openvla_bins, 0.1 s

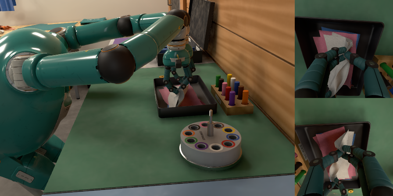R 103 -29 939, 6 91 41, -100 7 -1, 0, tips 0 -11 143, 12 4 142, -12 0 146. L 140 -77 1090, 8 91 40, 100 -9 0, 0, tips 0 10 142, 12 -1 144, -12 -1 146. Base. Camera 433, -7 -91 -40

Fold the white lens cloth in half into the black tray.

128 128 128 128 128 128 0 128 128 128 128 128 128 128 128 128 128 128 128 128 128 128 0 128 128 128 128 128 128 128 128 128 128 128 128
